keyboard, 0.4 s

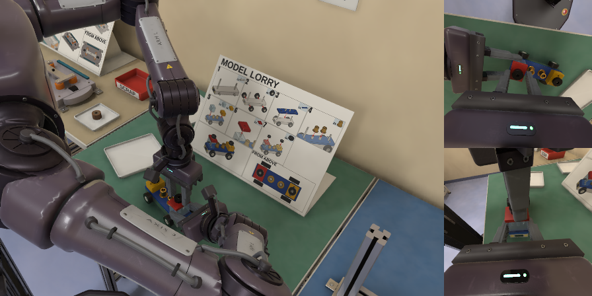R -68 757 608, -60 45 66, 74 0 67, 39. L -75 712 618, 0 100 0, -80 0 60, 33. Base. Camera 807, 3 67 75, 100 -4 0

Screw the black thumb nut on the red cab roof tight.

R> x10 L> r1 q47
